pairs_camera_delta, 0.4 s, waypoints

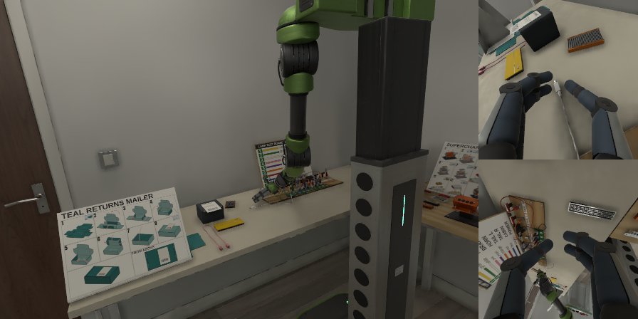R 781 -55 1528, -31 90 29, 59 43 -68, 16, tips 0 -17 145, 12 16 147, -12 16 147. L 95 226 1416, -82 57 -7, 6 20 98, 18, tips 0 18 145, 12 -17 147, -12 -17 147. Base. Camera 604, -9 -97 -23

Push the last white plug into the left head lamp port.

R: position x=+1 y=+0 z=+1 rotation rx=+0.0 ry=+0.0 rz=+0.1 grip=-1 thumb thumb_x=+0 thumb_y=+0 thumb_z=+0 index index_x=+0 index_y=+0 index_z=+0 middle middle_x=+0 middle_y=+0 middle_z=+0 | L: position x=-3 y=+8 z=-1 rotation rx=+0.0 ry=+0.5 rz=+0.1 grip=+1 thumb thumb_x=+0 thumb_y=-1 thumb_z=+1 index index_x=+0 index_y=+0 index_z=+0 middle middle_x=+0 middle_y=+0 middle_z=+0 | base forward=+0 left=+0 turn_left=+0.0
